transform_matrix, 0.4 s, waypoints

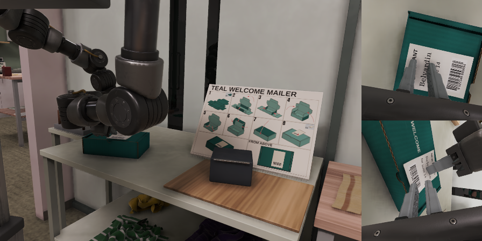R 481 -20 107, 82 -1 -57, 57 0 82, 13. L 580 -20 80, 6 -37 -93, -100 1 -7, 20. Base. Camera -385 -404 350, 96 16 -22, 17 -99 3
right matrix: 0.010 0.572 0.820 0.481 1.000 -0.004 -0.010 -0.020 -0.002 0.820 -0.572 0.107; gripper: 0.013
left matrix: -0.031 -0.998 0.058 0.580 -0.929 0.008 -0.369 -0.020 0.368 -0.065 -0.928 0.080; gripper: 0.020
base: 0.000 0.000 0.000

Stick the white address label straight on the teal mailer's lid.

right matrix: 0.012 0.572 0.820 0.437 1.000 -0.005 -0.012 -0.059 -0.003 0.820 -0.572 0.137
left matrix: -0.023 -0.998 0.062 0.573 -0.930 -0.001 -0.368 -0.022 0.367 -0.066 -0.928 0.093
